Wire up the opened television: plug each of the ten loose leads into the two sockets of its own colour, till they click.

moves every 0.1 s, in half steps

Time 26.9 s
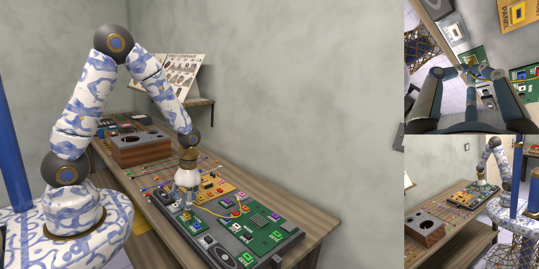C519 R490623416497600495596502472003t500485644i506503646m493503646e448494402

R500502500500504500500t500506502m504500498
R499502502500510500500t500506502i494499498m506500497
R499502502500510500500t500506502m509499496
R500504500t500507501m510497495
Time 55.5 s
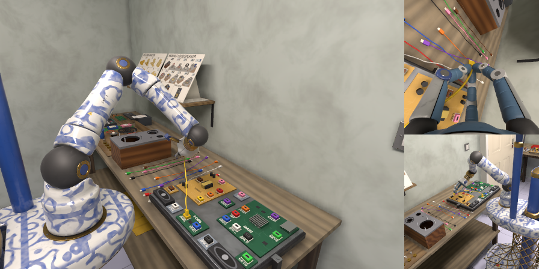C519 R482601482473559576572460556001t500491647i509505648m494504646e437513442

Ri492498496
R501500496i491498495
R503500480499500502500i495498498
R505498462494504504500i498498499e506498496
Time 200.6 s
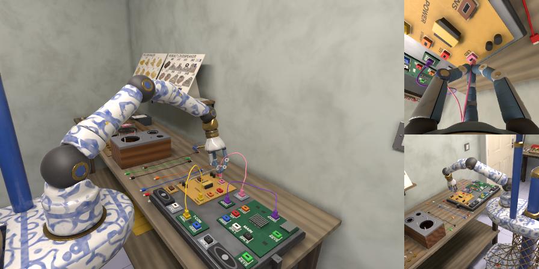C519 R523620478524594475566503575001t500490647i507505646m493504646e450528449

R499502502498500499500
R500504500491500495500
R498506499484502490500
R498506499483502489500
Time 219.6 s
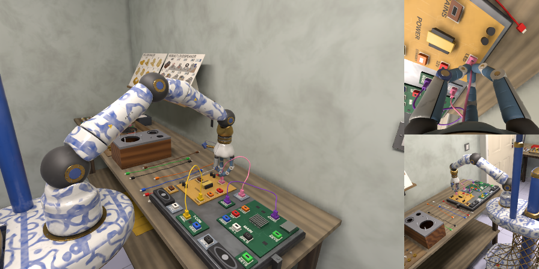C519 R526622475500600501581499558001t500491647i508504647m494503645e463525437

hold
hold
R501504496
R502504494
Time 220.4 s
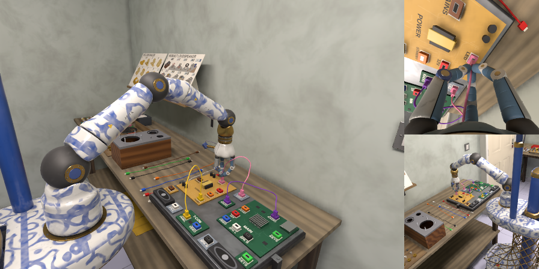C519 R527622474500600501581499558001t500491647i508505647m494503645e463524436

R501498498i494499497
Ri497499498
R500498500i498499499
R499498504
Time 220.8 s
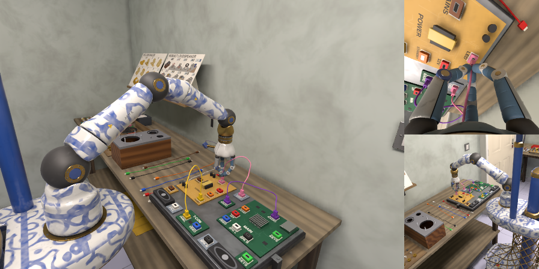C519 R527621474500600501581500558001t500491647i509505647m494504645e463524436

hold
hold
hold
hold
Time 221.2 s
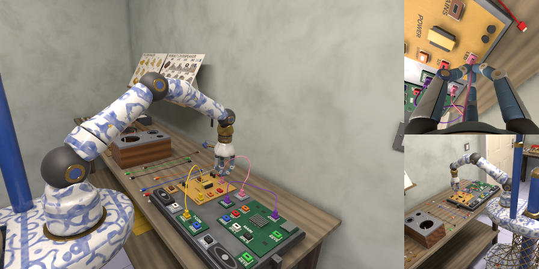C519 R527621474500600501581500558001t500491647i509505647m494504645e463524436

R497502501
hold
R500502500
hold
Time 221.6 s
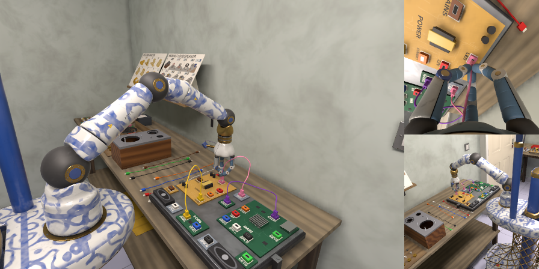C519 R526622475500600501581500558001t500491647i509505647m494504645e463524436

R500504500
hold
R499506502
hold
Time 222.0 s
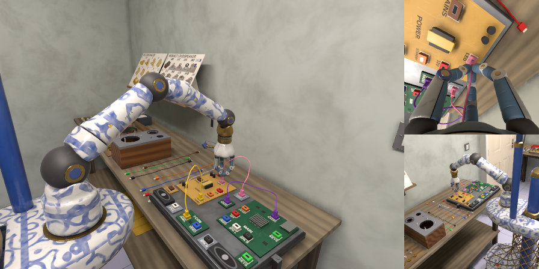C519 R526622475500600501581500558001t500491647i509505647m494504645e463525437

hold
R500504500i498499500
hold
hold
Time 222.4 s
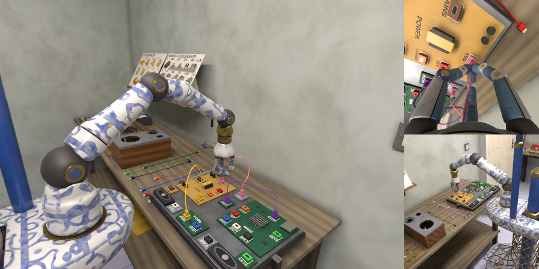C519 R526622475500600501581500558001t500491647i508504647m494503645e463525437

R501504496i497499499
R504502495i496499498
R503500497i495499498
R501498498i494499497
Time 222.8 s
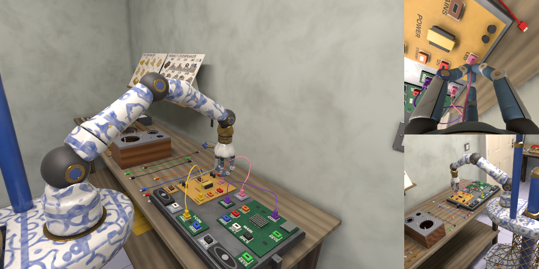C519 R527622474500600501581500558001t500491647i508504647m494504645e463525436

R500496500i494499498
R500496500i497499499
Ri498499499
R500498500i499499499
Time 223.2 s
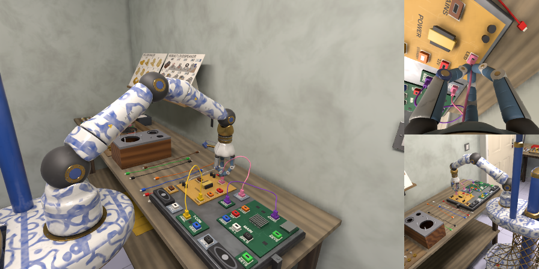C519 R527621474500600501581500558001t500491647i508505647m494504646e463524436

hold
R497498501
hold
hold
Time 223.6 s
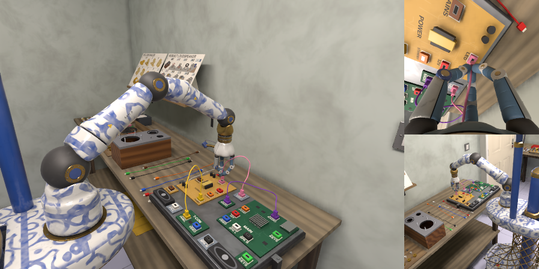C519 R526621474500600500581500558001t500491647i508505647m494504646e463524436

R500500500
hold
hold
R494500506484504490500
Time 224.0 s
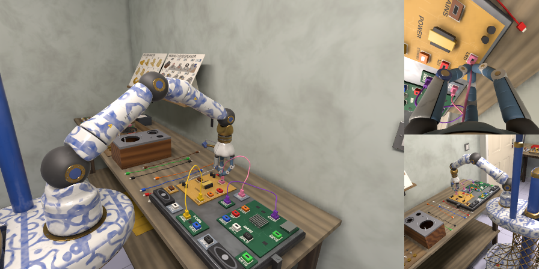C519 R526621474501600499582500558001t500491647i508505647m494504646e463524436

R487500512473506480500
R485500518472504477500
R489500513475504480500
R494500506485502488500
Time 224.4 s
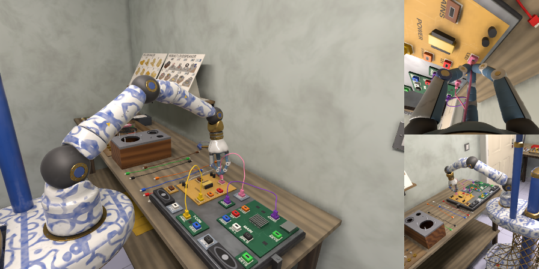C519 R524621477515597480583498555001t500491647i508505647m494504646e454528446

hold
R500498500499500497500
R500500500
hold
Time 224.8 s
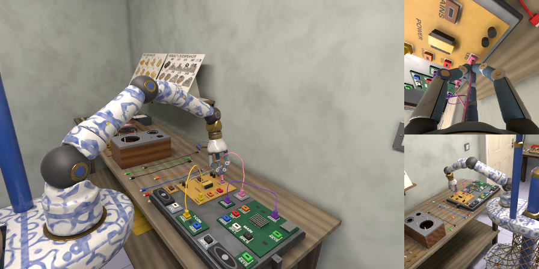C519 R524621477517596479583497555001t500491647i508505647m494504646e452528447

hold
R500502500
R499504502
hold
R500502500
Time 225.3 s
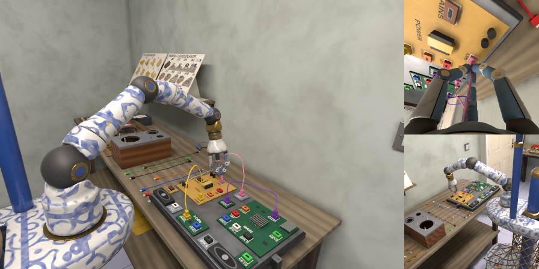C519 R524622477517596479583497555001t500491647i508505647m494504646e453528447

R497502501
R497502503
hold
hold
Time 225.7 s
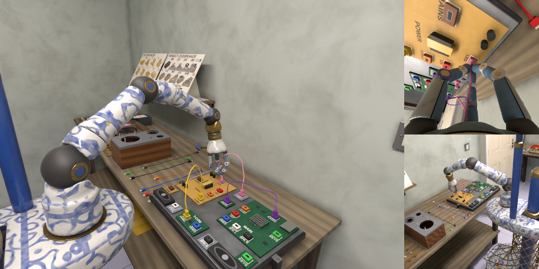C519 R523622478517596479583497555001t500491647i508505647m494504646e452529447

hold
R503498497506500506500
R506498494512500513500
R509498493515500518500
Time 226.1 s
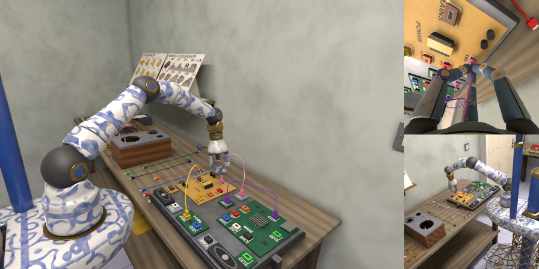C519 R524622477513598483584499555001t500491647i508505647m494504646e455528445

R510500491516500521500
R512500491518500521500
R512500490520500520500
R510500491517500519500
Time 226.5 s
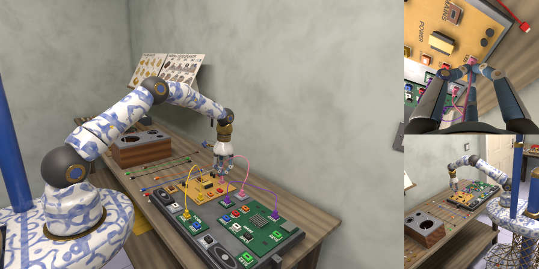C519 R526622476497600496583505555001t500491647i508505647m494504645e464528438

R507500492514498516500
R503502497
hold
hold
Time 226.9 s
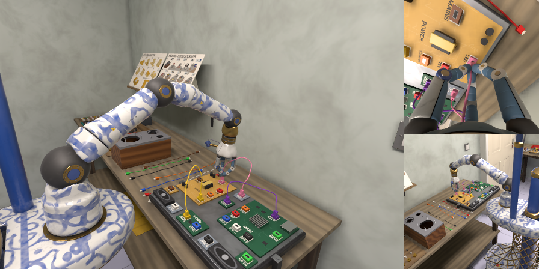C519 R526622475490599502582507556001t500491647i508505647m494504645e468529435

R500502500
hold
hold
R500500500
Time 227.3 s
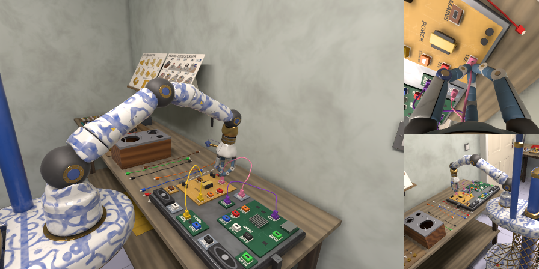C519 R526622475490599502582507556001t500491647i508505647m494504645e468529435

R498500499
R497500501
R496500501
hold
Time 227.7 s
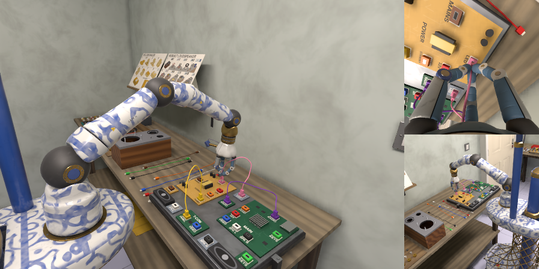C519 R526622475490599502582507556001t500491647i508505647m494504645e468528435

hold
hold
R499500502
R499498504
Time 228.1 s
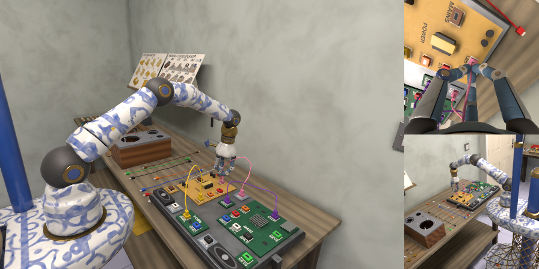C519 R526622475490600502582507556001t500491647i508505647m494504645e468528435

R497498503
R497500503
hold
hold
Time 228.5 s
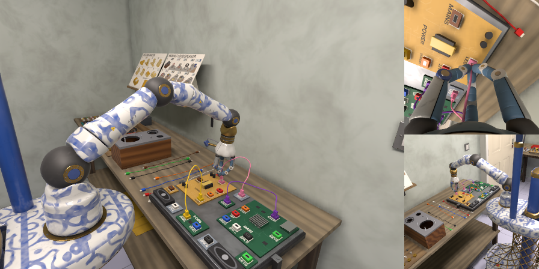C519 R525622476490600502582507556001t500491647i508505647m494504645e467528436

hold
R500496500
hold
R497496503491502490500
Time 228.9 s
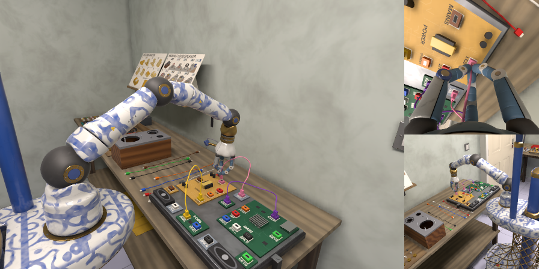C519 R525621476490600502582507556001t500491647i508505647m494504645e467528436

R494498504482502481500
R491500507479500475500
R492500505479500475500
R492500505479500475500
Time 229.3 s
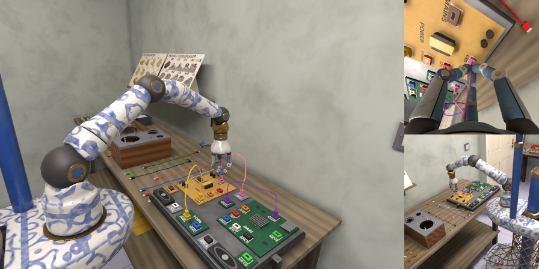C519 R524621477507599488584501555001t500491647i508505647m494504645e458527442

R494502506482500479500
R496502505488500487500
R499500502
hold
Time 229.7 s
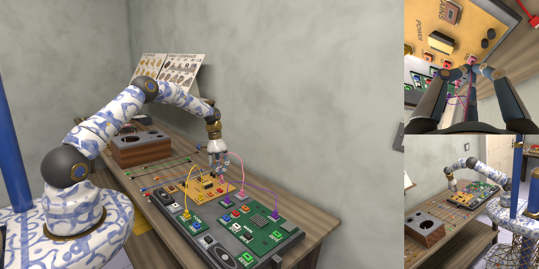C519 R524621477517596479583497555001t500491647i508505647m494504645e453528447

hold
R503498497504500508500
R506498496508502518500
R508498495510502520500
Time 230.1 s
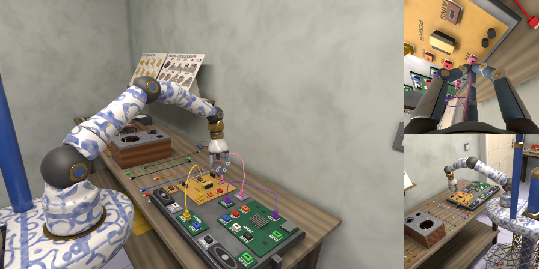C519 R524621477511598481584501555001t500491647i508505647m494504645e456529445

R508498496508502518500
R503498499507500511500
R503500499502500505500
hold
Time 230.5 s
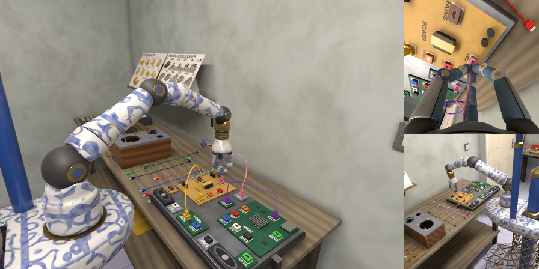C519 R525621477502599485584507554001t500491647i508505647m494504645e461530442

R500500500
hold
hold
hold
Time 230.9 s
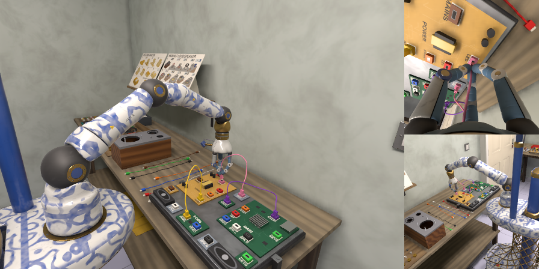C519 R525621477502599485584507554001t500491647i508505647m494504645e461530442

R499500502
R497500503
R497502503
R497502501
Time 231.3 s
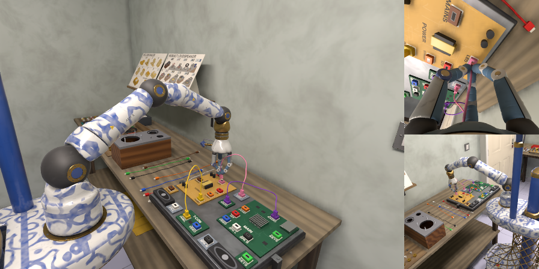C519 R524621477502599485584507554001t500491647i508505647m494504645e461530443

R497502503
hold
R499502504
R499502502
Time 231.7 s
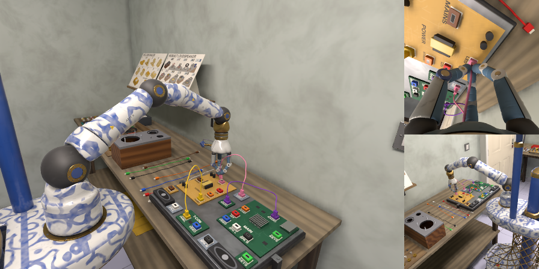C519 R524622478502599485584507554001t500491647i508505647m494504645e461531443

R500504500
R501504498
R501504498e495504507
hold
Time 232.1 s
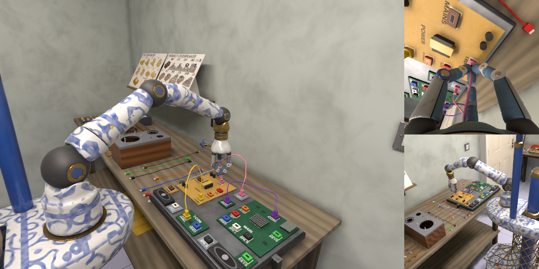C519 R524622478502599486584507554001t500491647i508505647m494503645e461531444

hold
Rm501499500
hold
hold
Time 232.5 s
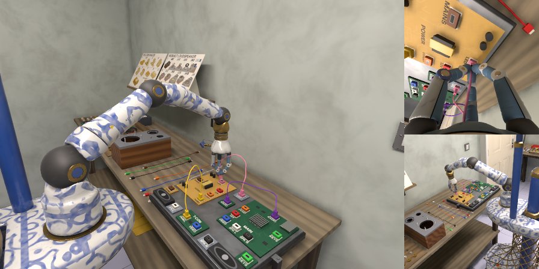C519 R524622478502599485584507554001t500491647i508504647m494503645e460531444

hold
Rm502499501
hold
hold
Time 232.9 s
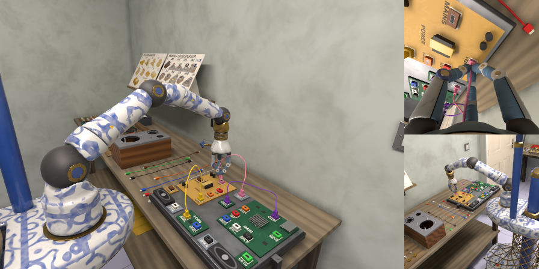C519 R524622478502599485584507554000t500490648i509504647m496502646e460531444

hold
Rm498501500
Rm497502499
Rm495503499
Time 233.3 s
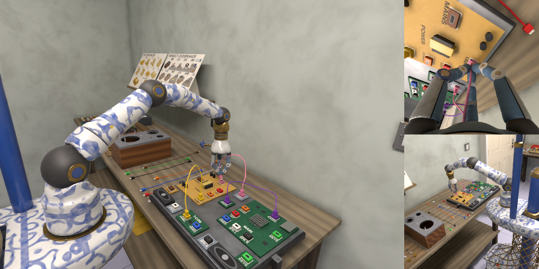C519 R524622478502599485584507554001t500490648i509504647m495503645e460531444

hold
Ri498500500m499500500
R501500496m502499501
R501498496m505496501
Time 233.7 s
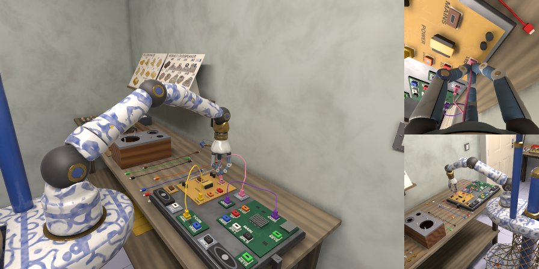C519 R524622477502599485584507554002t500490648i509504647m493504645e460531444

R503500497m503498501
R503500497m501499500
R501502496
R501504498
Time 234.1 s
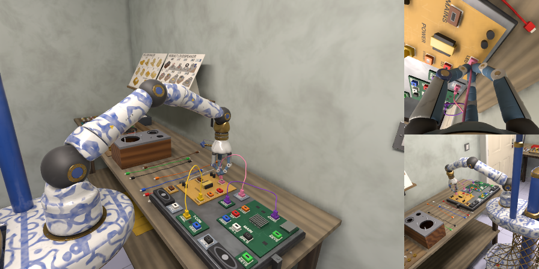C519 R524622477502599485584507554001t500490648i509504647m495503646e461531443

R501506498
R500508500
R500508500i497500499
Ri495500498
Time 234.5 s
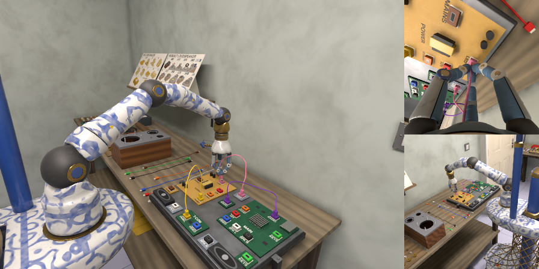C519 R524622477502599486584506554000t500491648i508504647m495503645e461531444

R501508498i494500498m499501500
Ri493500498
Ri492499498
Ri492499498
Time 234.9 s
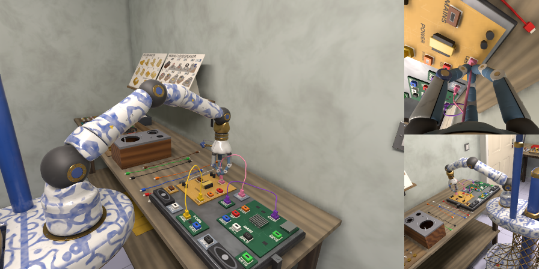C519 R524622477502599486584506554000t500490648i506504646m493503645e461531444

hold
R501504498i502500500m503500500
R501500496i504499500m505500499
R501496496i505499500m503500500
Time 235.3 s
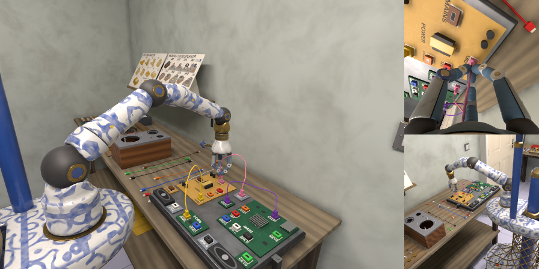C519 R525622477502599485584507554001t500490648i508504647m494503646e461531443

R501494498m503500499
Ri500499500m501500500
Ri498500500
Ri497500500
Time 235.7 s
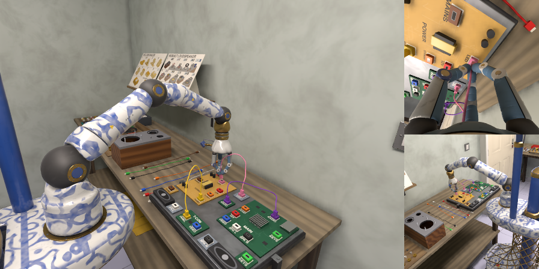C519 R525621477502599485584507554001t500491648i509504647m494504646e461530443

hold
hold
hold
hold
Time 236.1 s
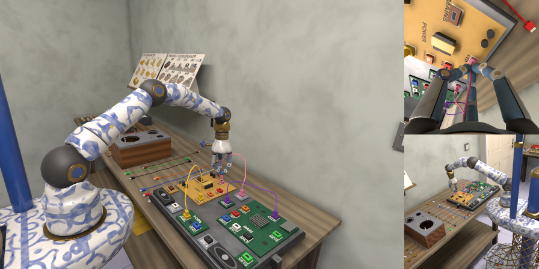C519 R525621477502599485584507554001t500491648i509504647m494504646e461530443

R499500497
hold
R501500498
R500502500
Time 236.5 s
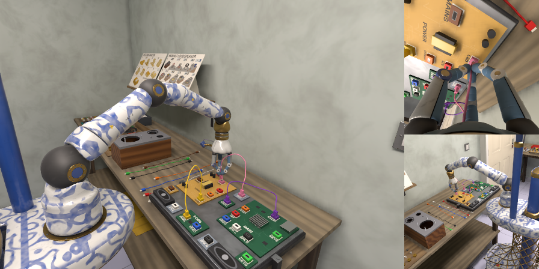C519 R525621476502599485584507554001t500491648i509504647m494504646e461530443

R500504500
R500506500
R500508500
Rm501498498
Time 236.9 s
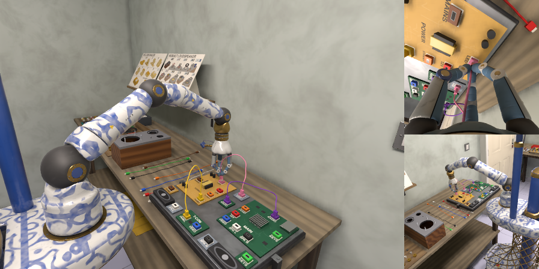C519 R525622477502599485584506554001t500491647i509504647m494504646e461531443

hold
Rm502497497
hold
Rm503497499
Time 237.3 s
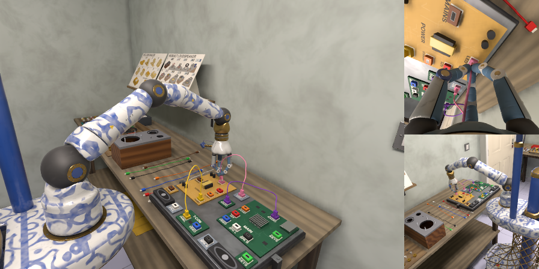C519 R524622477502599485584507554001t500491647i509504647m494503645e461531443

Ri496501499m501499500
R504502495508500507500i495501498
R508502490514500514500i493501498m501500500
R511502487518500515500i497500499
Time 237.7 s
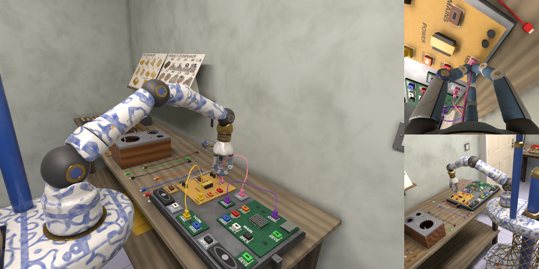C519 R525622476497600491584508554001t500491647i508504647m494503645e463530441

R510504489520500516500i496500499
R508506490518500515500i495500498
R508506490514500514500i494500498
R505506493509500510500i493500497
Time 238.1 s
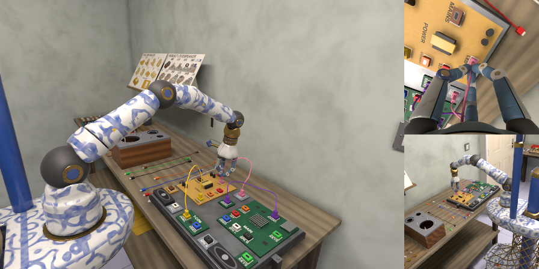C519 R526622475485599504583510555001t500491647i508504647m494503645e470530435

Ri491500497
Ri490501496
R501506498i489501496
Ri488500496
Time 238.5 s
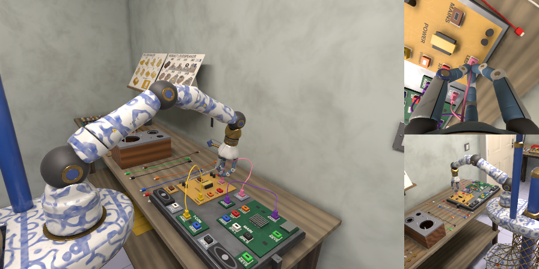C519 R527622474484599506582510556001t500491647i507505647m494503645e471530434

Ri488500495
hold
Ri489499495
hold
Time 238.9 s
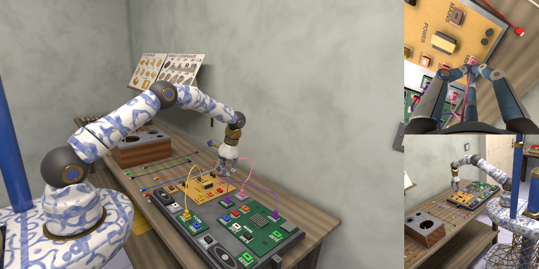C519 R527622474484599506582510556000t500491647i506504647m493503645e471530434

Ri490498495
Ri491498494
hold
Ri492497494
hold
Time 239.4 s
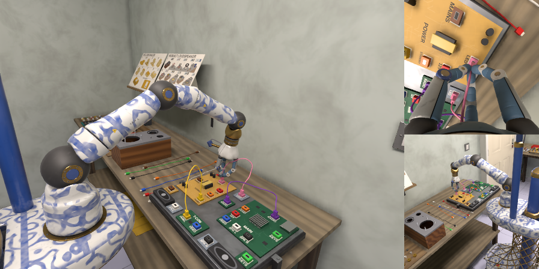C519 R527623474484599505582510556000t500491647i506505646m493503645e471530434

Ri493496496
Ri494495497
Ri494495498
Ri495495498
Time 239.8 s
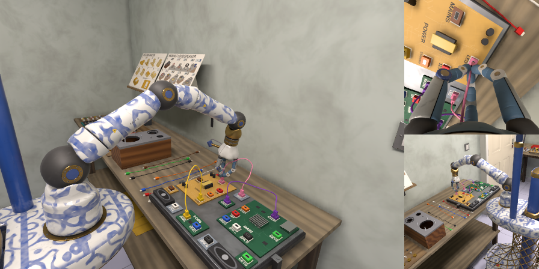C519 R527623474484599505582510556000t500490648i506504646m493502645e471530434

Ri496495499
hold
Ri498497500m504501500
Ri499498499m503501499
